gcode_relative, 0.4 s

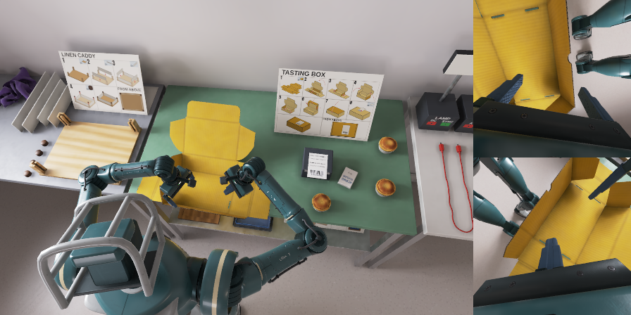R 402 -140 124, -12 52 -85, 72 63 28, 0. L 376 33 119, -1 -8 -100, -91 42 -2, 110. Base. Camera -50 -359 1220, 48 16 -86, 17 -98 -9

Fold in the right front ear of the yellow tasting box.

T1 G91 G1 X-32.1 Y-29.8 Z1.1 A9.9 B9.9 C-17.6 S0.0
T2 G91 G1 X-9.4 Y-9.0 Z-75.5 A3.4 B-0.8 C-4.4 S109.9
